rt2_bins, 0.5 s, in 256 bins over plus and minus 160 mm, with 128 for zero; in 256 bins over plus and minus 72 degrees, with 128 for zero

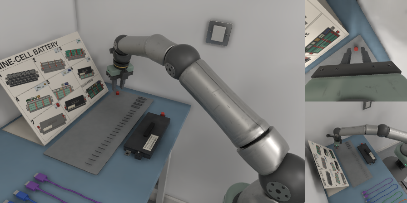R 685 -365 844, 18 -10 -98, -50 -87 0, 31. Camera 229 459 1379, 27 -80 -54, -93 -37 8

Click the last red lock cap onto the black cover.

0 130 127 115 128 128 128 183
